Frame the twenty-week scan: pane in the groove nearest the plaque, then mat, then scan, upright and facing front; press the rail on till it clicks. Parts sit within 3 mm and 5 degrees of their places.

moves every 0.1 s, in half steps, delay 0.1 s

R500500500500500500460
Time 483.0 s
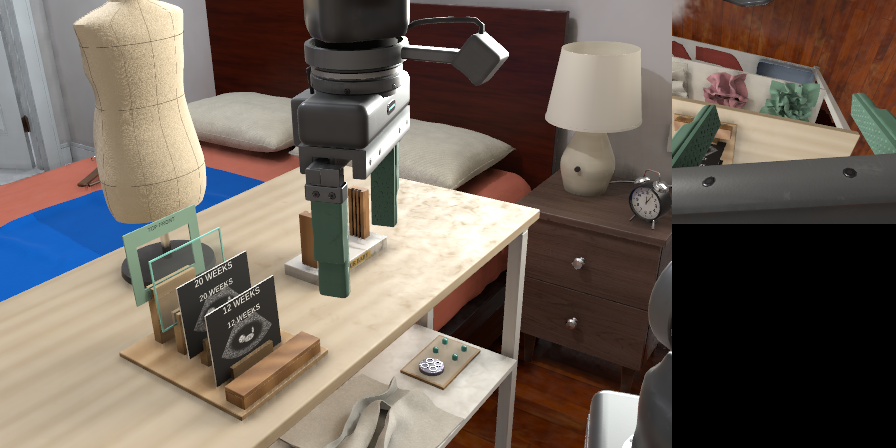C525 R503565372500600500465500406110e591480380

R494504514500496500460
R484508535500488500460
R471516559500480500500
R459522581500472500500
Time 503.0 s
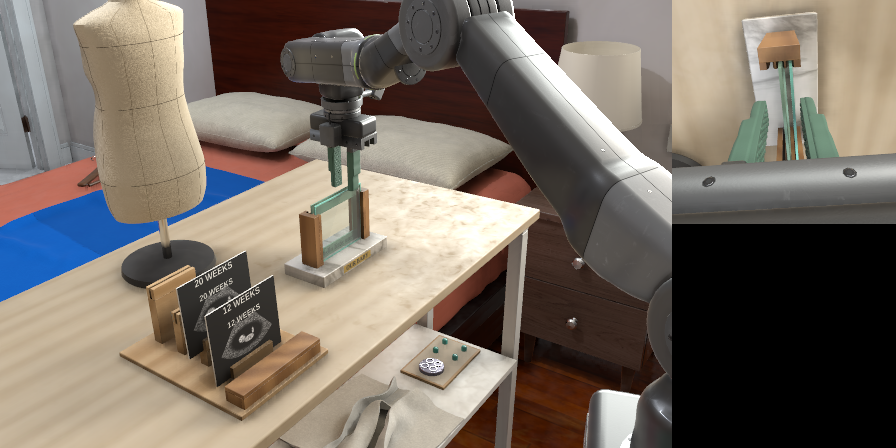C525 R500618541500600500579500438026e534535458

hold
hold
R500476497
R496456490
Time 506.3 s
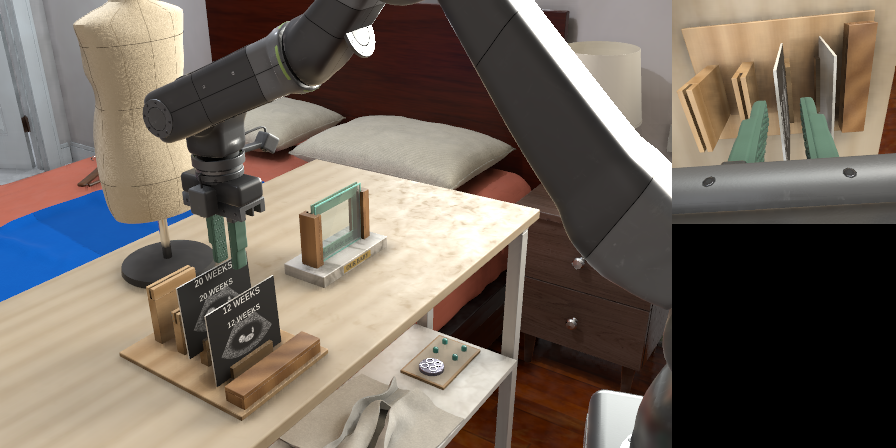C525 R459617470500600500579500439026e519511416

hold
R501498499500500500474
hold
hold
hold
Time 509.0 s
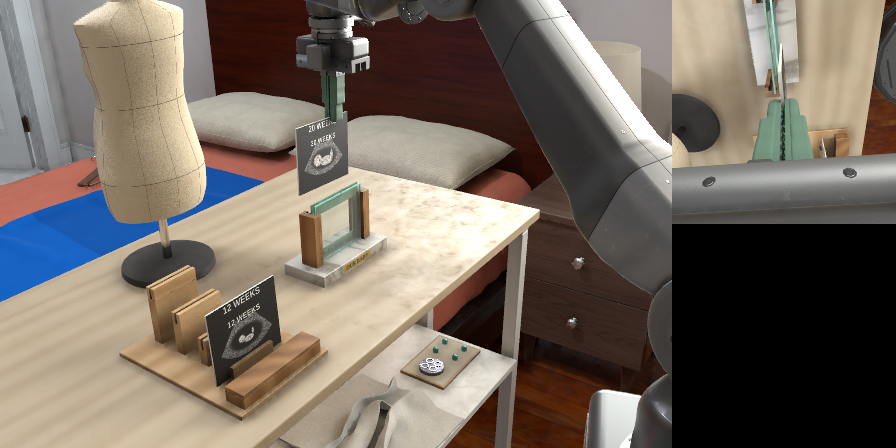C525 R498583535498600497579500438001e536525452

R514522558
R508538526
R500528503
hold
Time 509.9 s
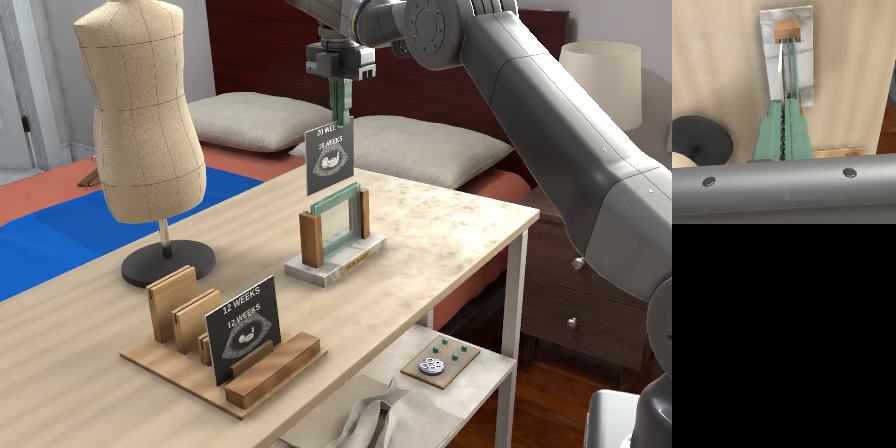C525 R499591543497600497579500438001e535535459

R501518496
R503512497
R501506499
R500500497
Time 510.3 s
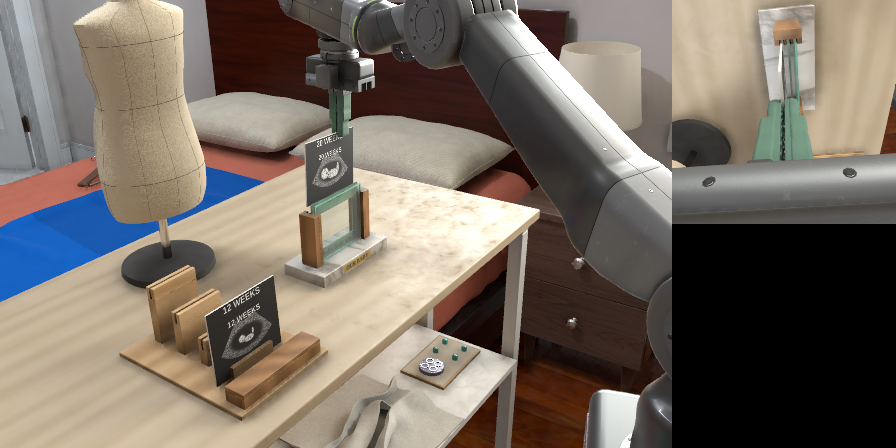C525 R499595543497600497579500438001e535535459

hold
hold
hold
R501500496500502500500
R504504496
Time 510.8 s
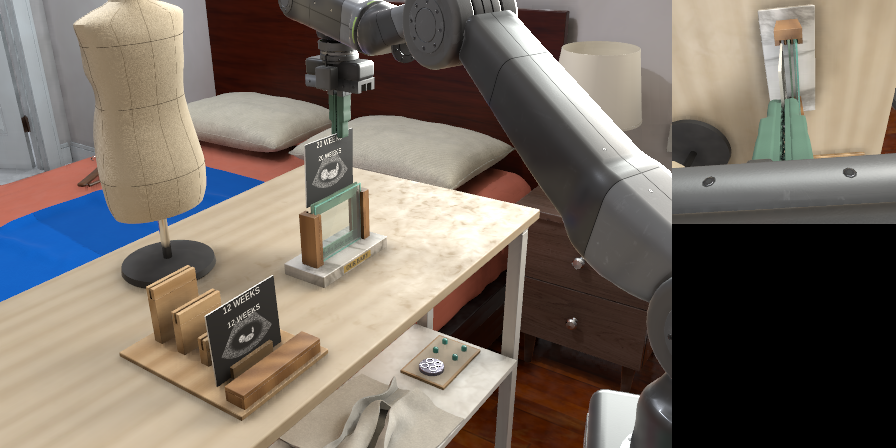C525 R499595543497600497579500438001e535535458

R504508499
R504512501
R503520500
R500532494501500499500
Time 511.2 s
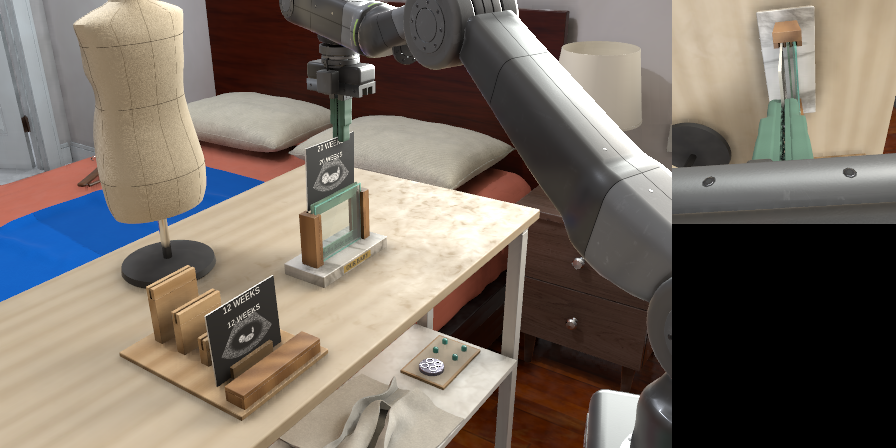C525 R500597544497600497578500438001e535535459

R497548491504500496500
R497562491504500496500
R499566493503500497500
R501560496
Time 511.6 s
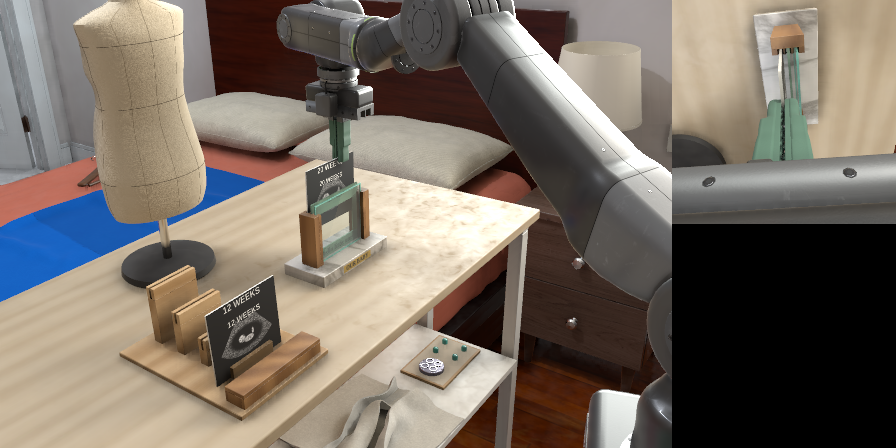C525 R499610543500600499578500438001e534536458

R503540497
R503522497
hold
hold
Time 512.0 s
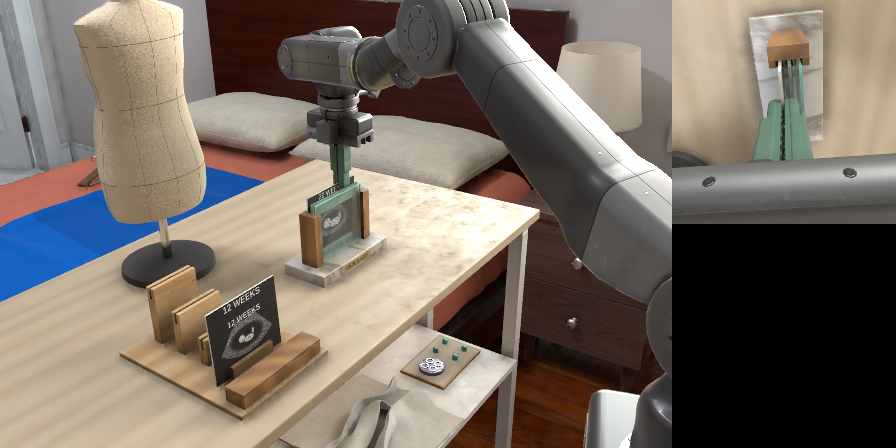C525 R499618543500600500578500438001e533538459

hold
R500498497500500500525
hold
hold
hold
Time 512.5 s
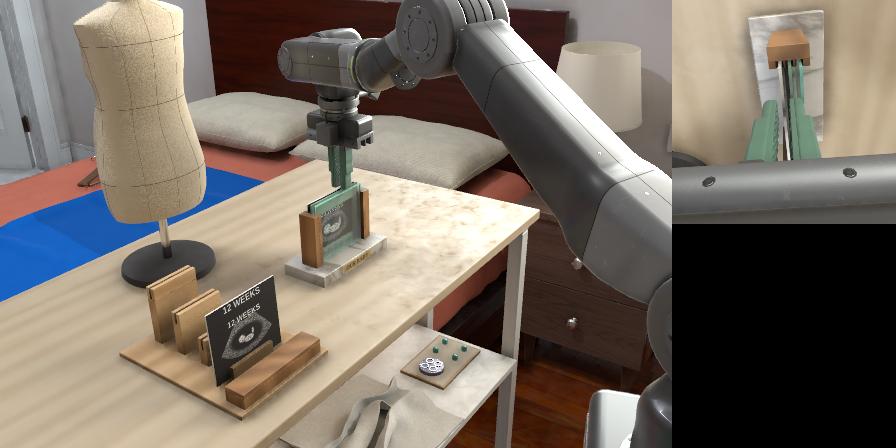C525 R499618543500600499578500438027e533538459

hold
hold
hold
hold
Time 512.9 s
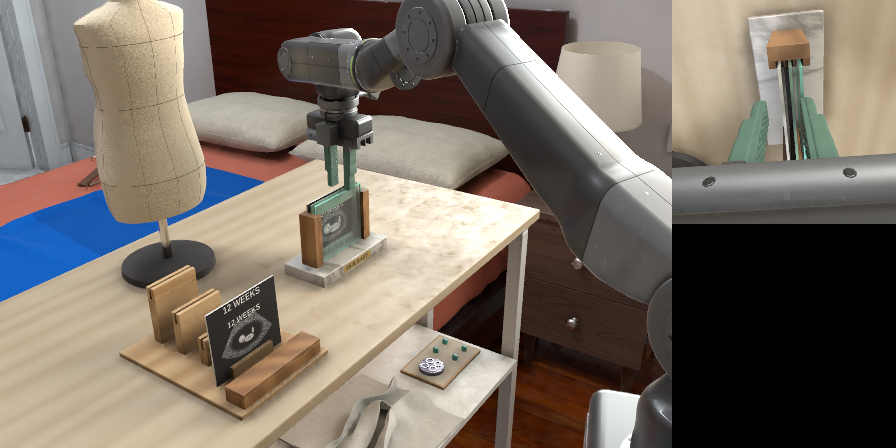C525 R499618543500600499578500438026e533538459

R501476496500500500540
R500456486
R494462450
R486484413
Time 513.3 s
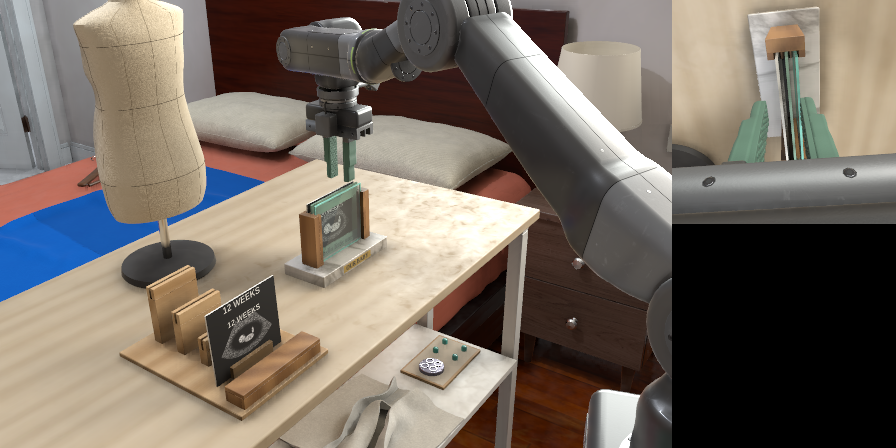C525 R498613538500600499578500438043e534531455

R481498396
R481506394
R481510394
R481508394500498500500
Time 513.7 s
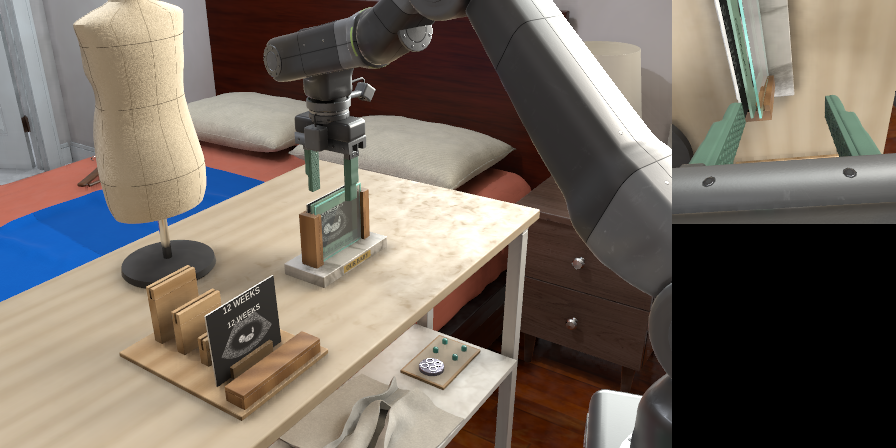C525 R494614516500600500578500438066e534516441

R481508394
R482508395
R482508395
R482508395
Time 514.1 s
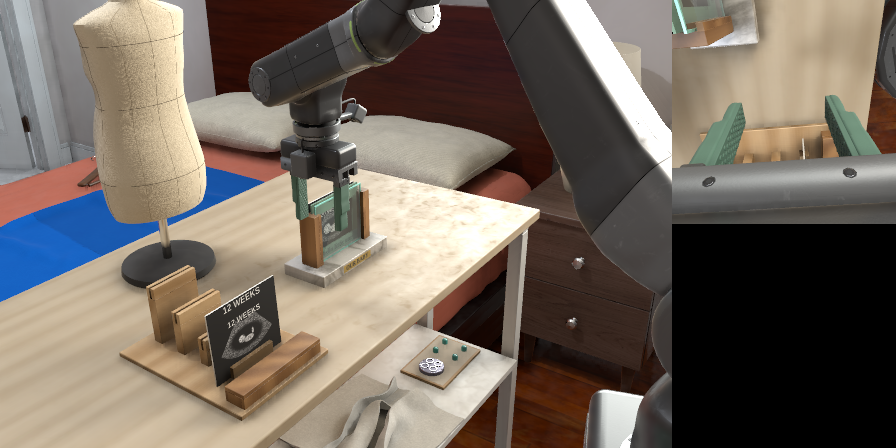C525 R490616496500600500579500438066e533509431

R481510394
R481510394
R482508395
R483508399
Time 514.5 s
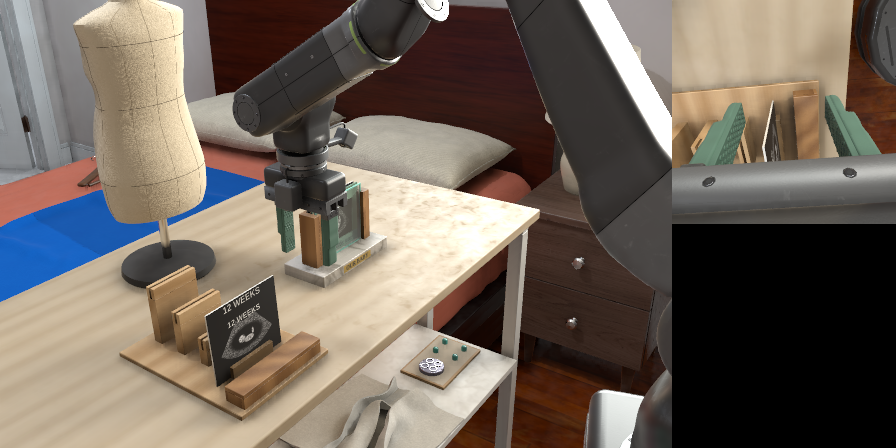C525 R485619470500600500579500438066e533501416

R486508416
R491504439500498500500
R496502467
hold
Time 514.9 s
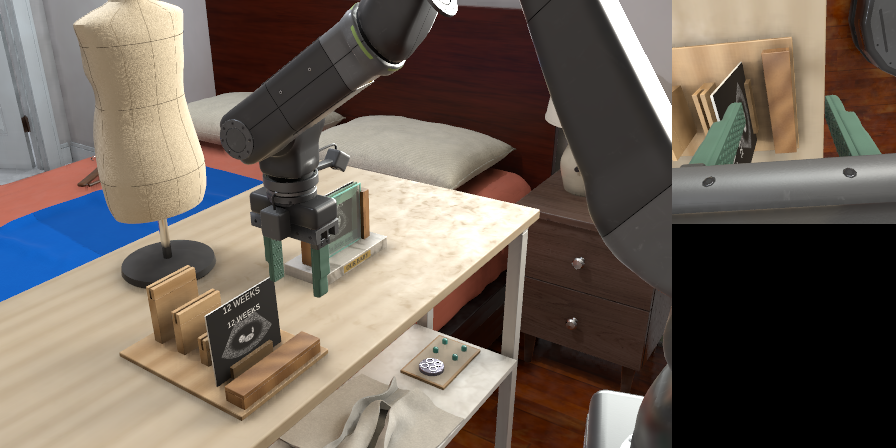C525 R483620456500600500579500439066e532498409

hold
hold
R501498499
hold
R496508493
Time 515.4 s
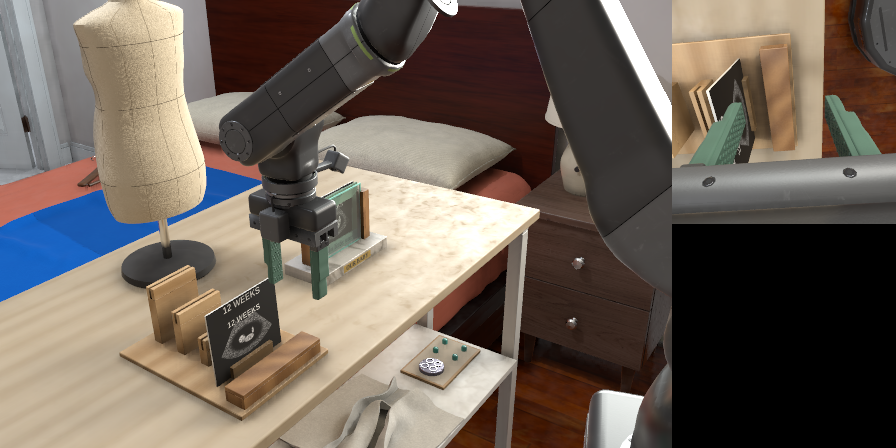C525 R483620456500600500579500439066e532498409

R489528483
R479552470
R471572458
R474578461
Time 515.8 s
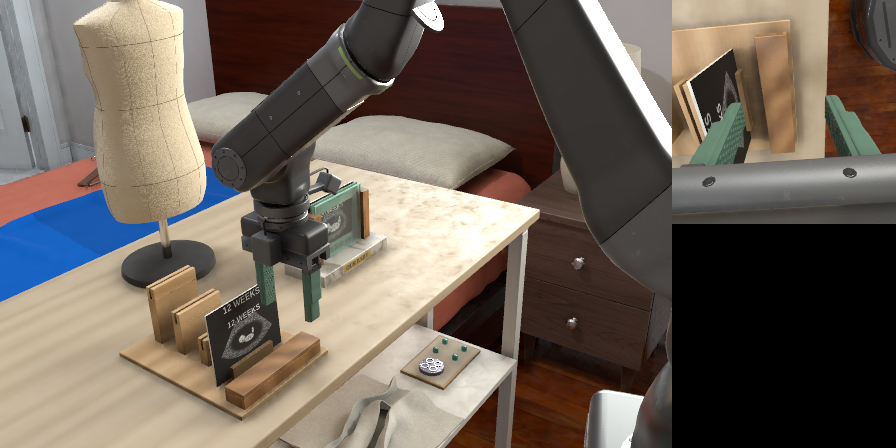C525 R480628452500600500579500439066e528501409

R485572476
R495562489
R499552496
R501536499
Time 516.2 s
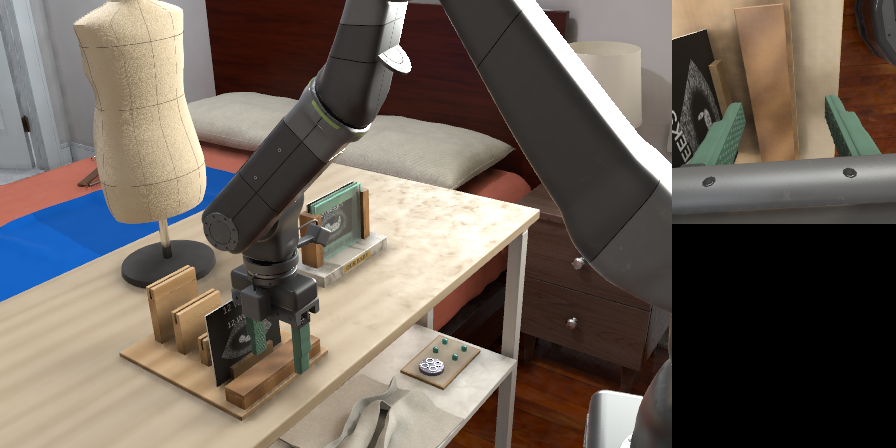C525 R476645447500600500579500439066e516511411

hold
R501500499
R501498499
R501500499500500500460
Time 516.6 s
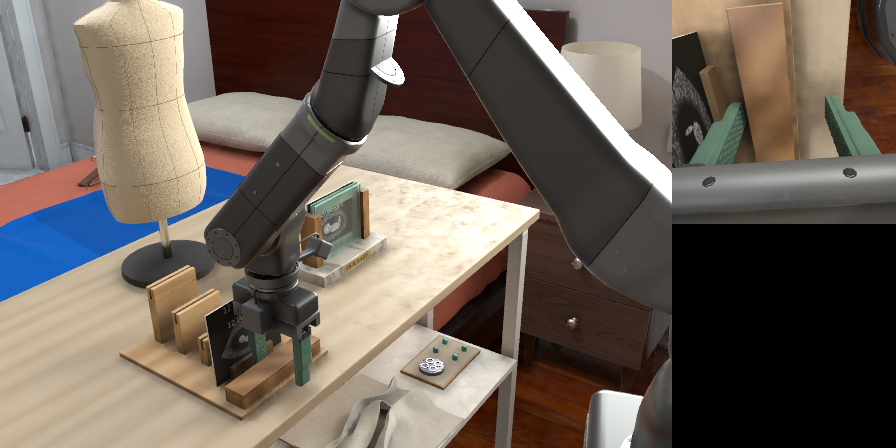C525 R476647447500600500579500439066e515512411

R501500499500500500460
R500498500500500500460
hold
R503498500500500500460
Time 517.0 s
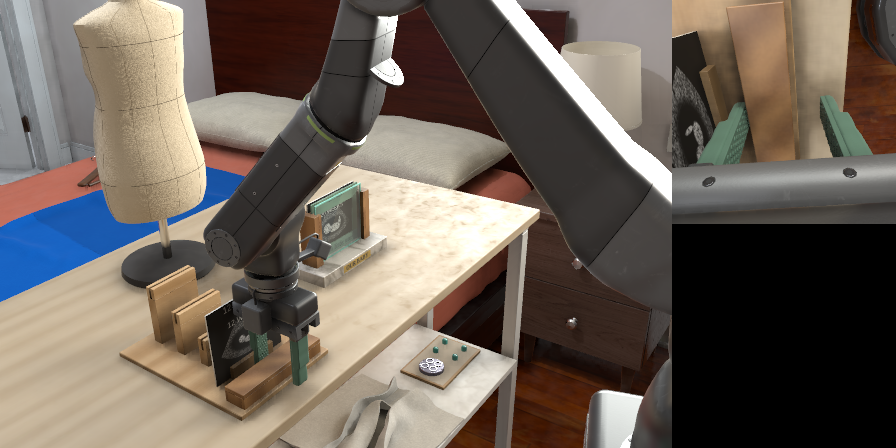C525 R476647447500600500579500439048e515512411

R503498500500500500463
R501498499
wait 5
R501498501
hold
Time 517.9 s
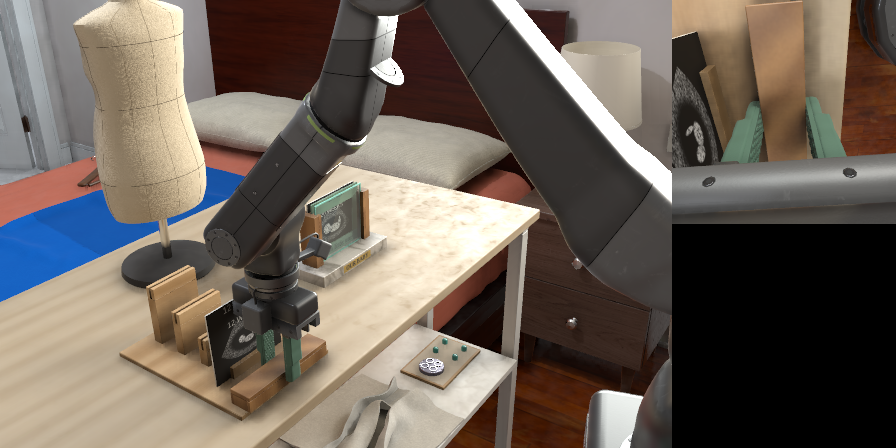C525 R476647447500600500579500439033e515512411

hold
hold
R503476500
R508454506
R526446533
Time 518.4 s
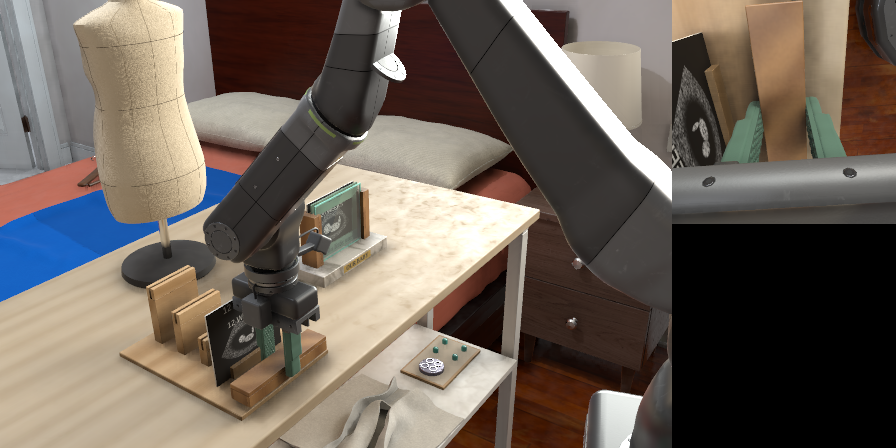C525 R477642448500600500579500439033e518509411

R547450560
R557458576
R561464580500502500500
R561468583
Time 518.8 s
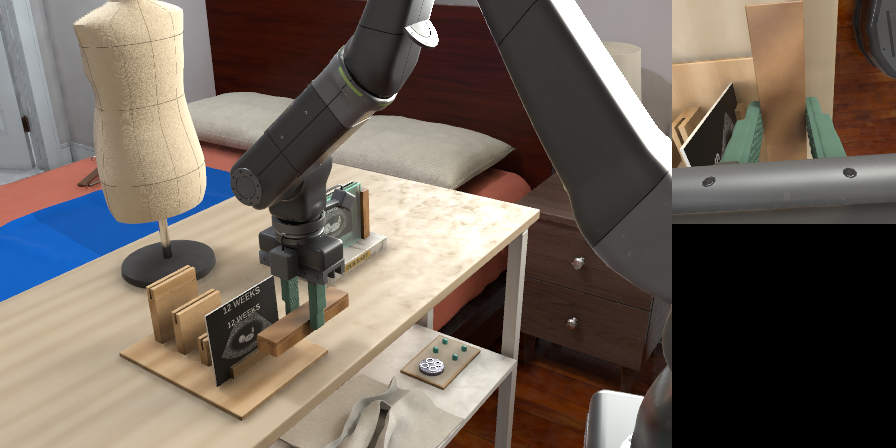C525 R486634461500600499579500439033e525505415

R559468585
R555468586
R549466589
R542466593
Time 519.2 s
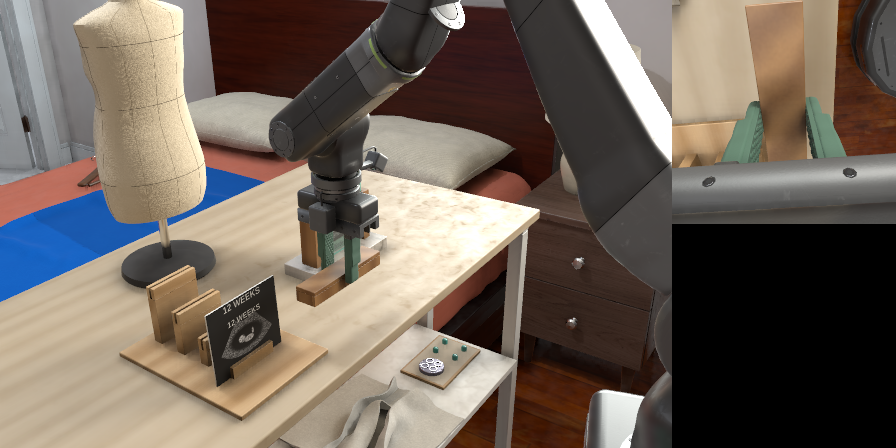C525 R500626483500600499579500439033e536504426

R536468593
R531468595
R525466598
R518468599
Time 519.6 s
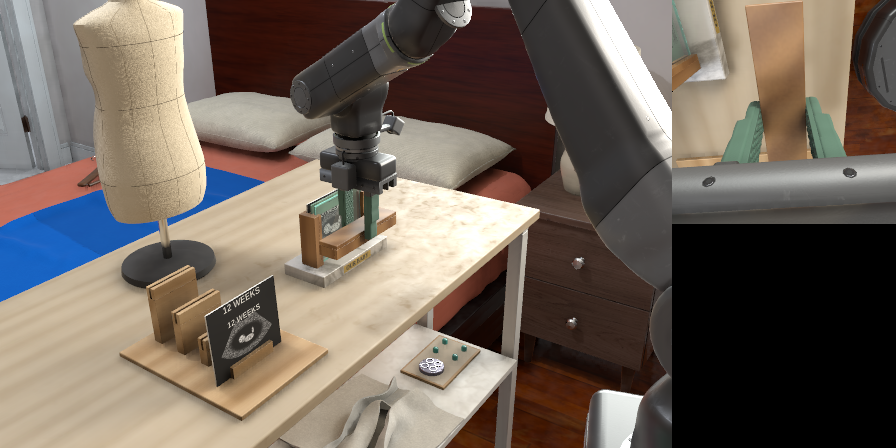C525 R506619505500600499579500439033e540508436

R514468598
R512468599
R512468596
R511474578
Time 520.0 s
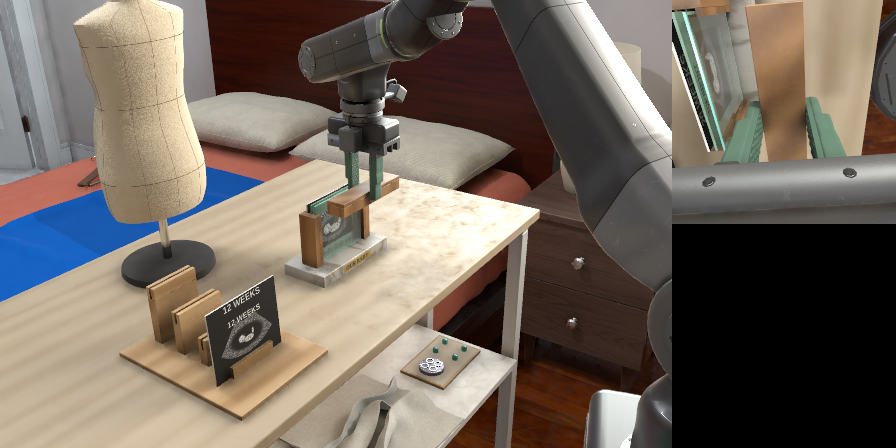C525 R509614524500600499579499439033e540515445

R508480554
R504488527
hold
hold
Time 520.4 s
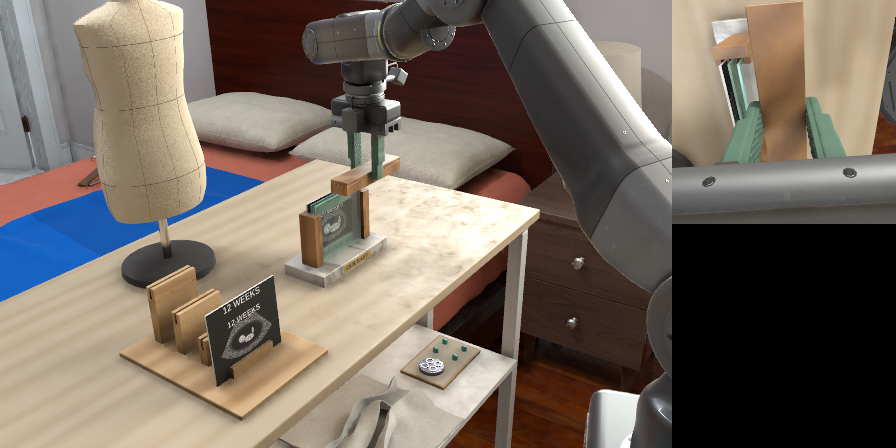C525 R510611535500600499579500439033e540522452

hold
hold
hold
R500496497
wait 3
R479504498
R453512501
R438518502
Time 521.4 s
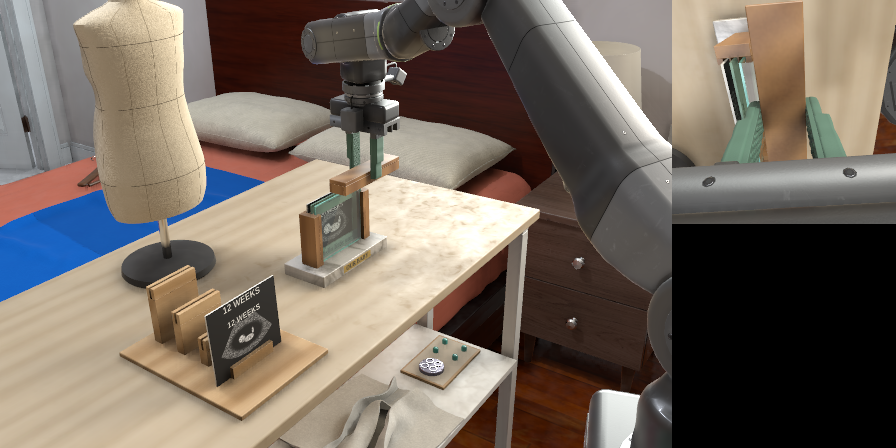C525 R508611535500600500579500438033e540523452

R439520503
R460526502
R486530500
R499526499501502501500
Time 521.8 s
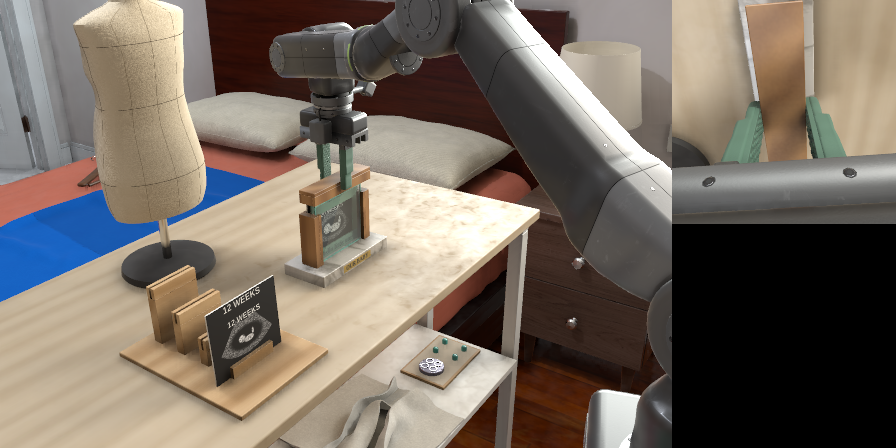C525 R496616536500600499579499439033e532531454

R501522496
R501520496
R501522499
R501524499
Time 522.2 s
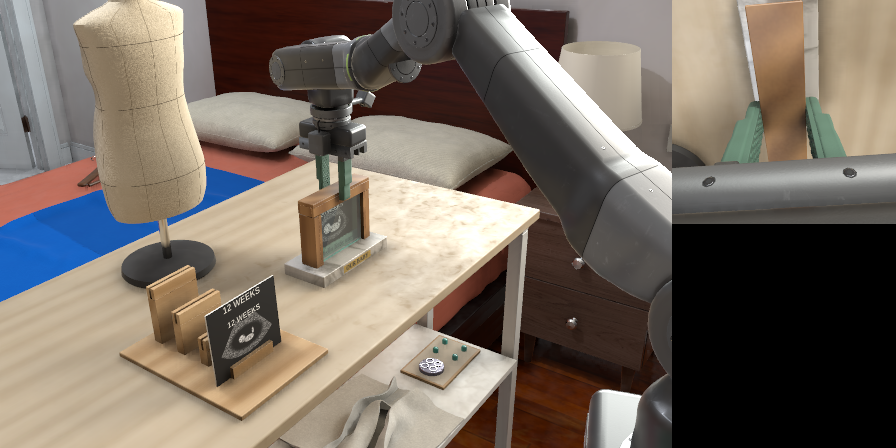C525 R496620536500600500578500438033e532533455

hold
hold
R500516497
R500508497
R501502496
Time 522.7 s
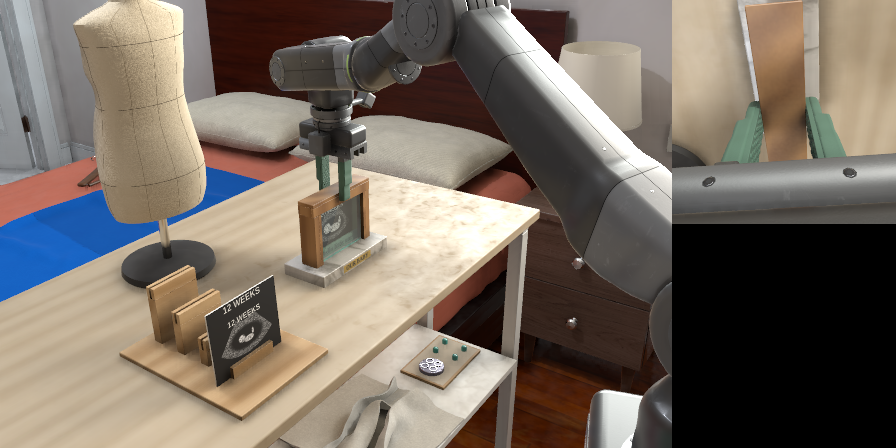C525 R496620536500600500578500438033e532533455

R501496496
R503494497
hold
hold
R500494497500500500519
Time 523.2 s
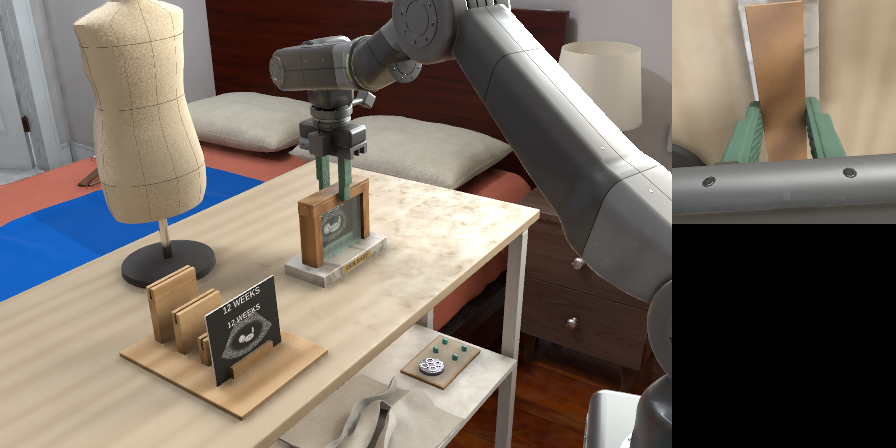C525 R496620536500600500578500438033e532532455

hold
hold
hold
R503496497
R503500497
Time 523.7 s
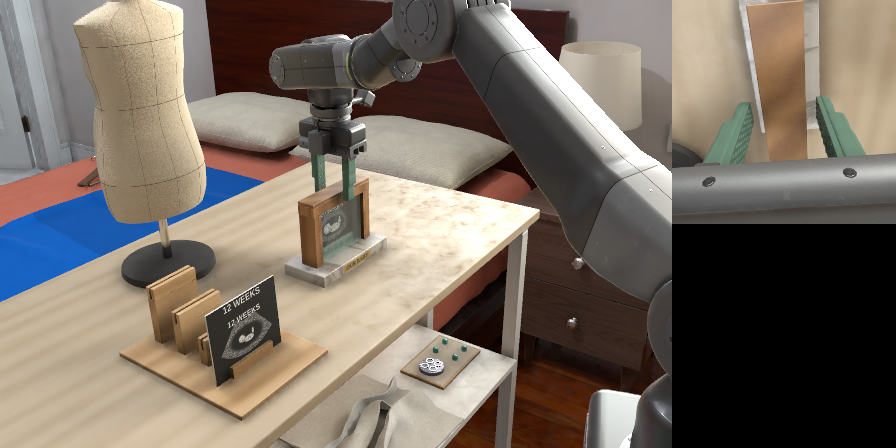C525 R496619536500600500578501438052e532532455

R503486497
R500462497
R510434496
R528414495
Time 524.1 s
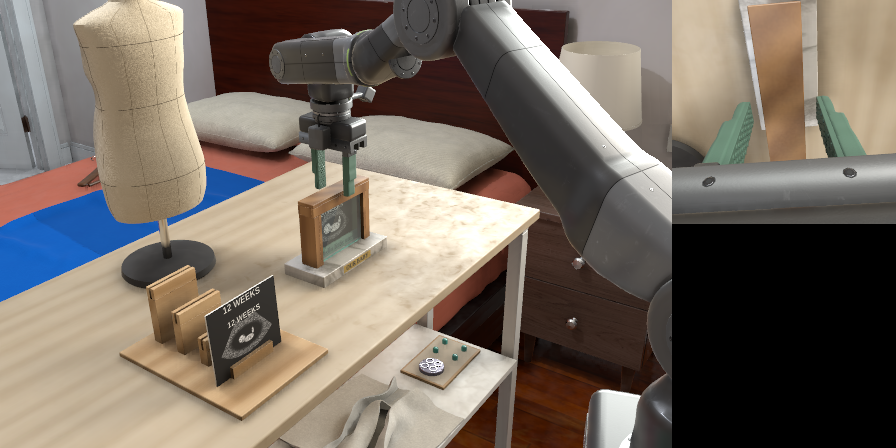C525 R496616536500600500578500438052e532531454

R555410494
R579424490
R581444489
R567458491
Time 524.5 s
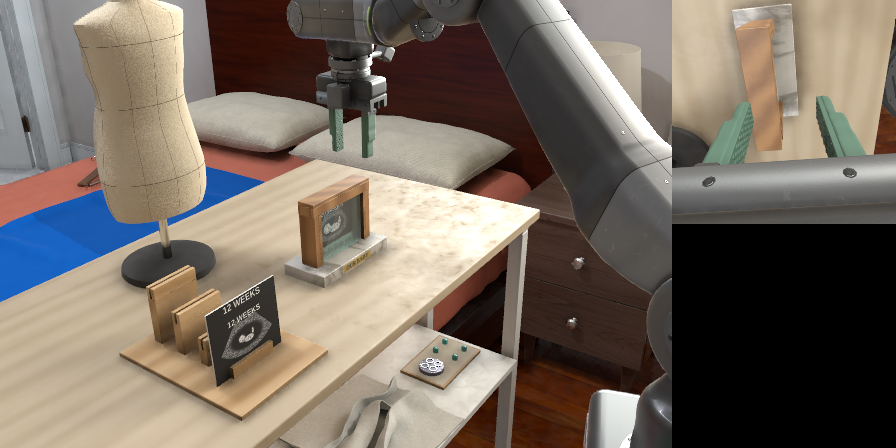C525 R507599535499600500578501438052e540520450

R543474492
R518488496
hold
hold
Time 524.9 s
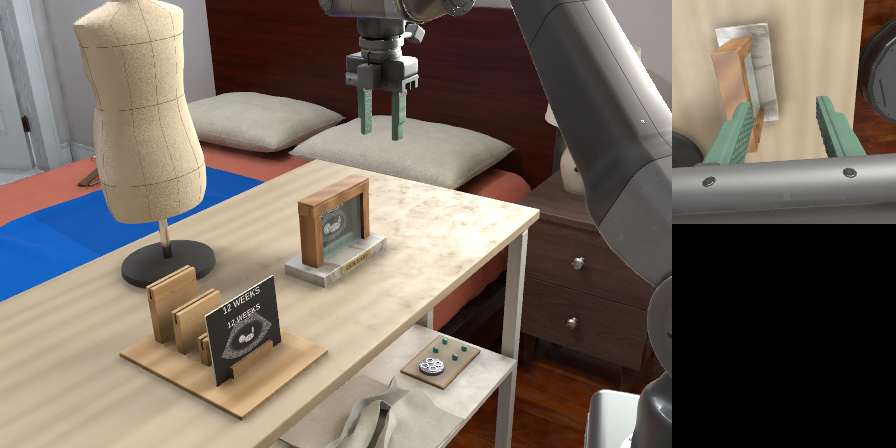C525 R517593534499600500578501438052e546514448

hold
hold
hold
hold
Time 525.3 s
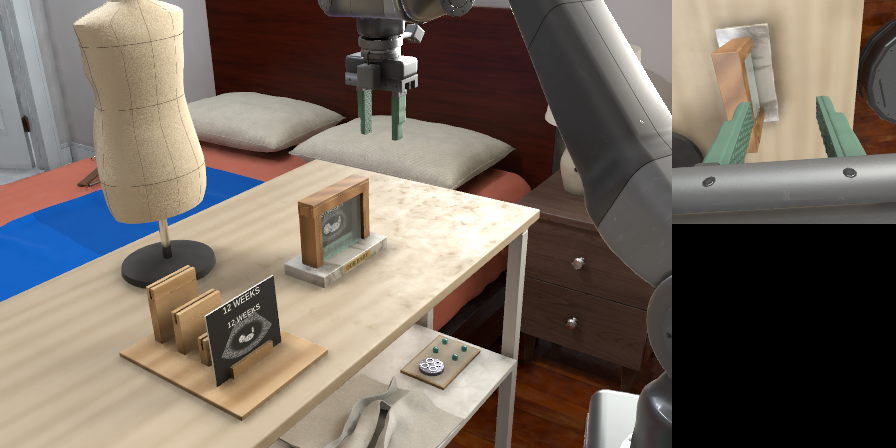C525 R517593534500600500578500438052e546514448

hold
hold
hold
hold
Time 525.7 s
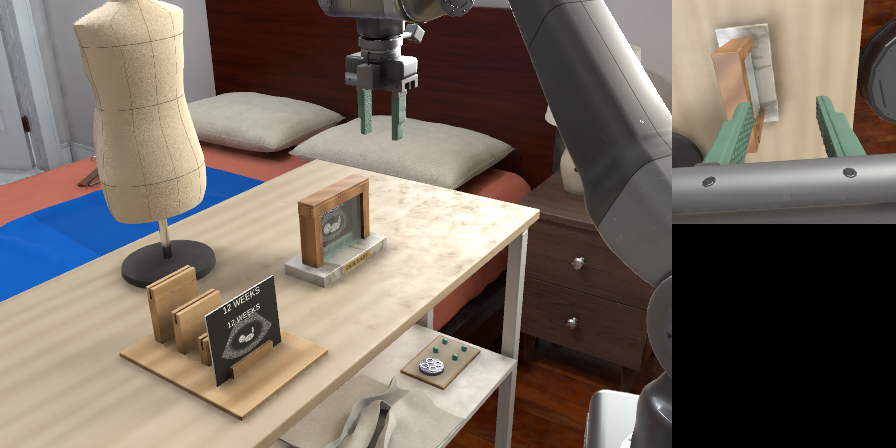C525 R517593534500600500578500438052e546514448

done
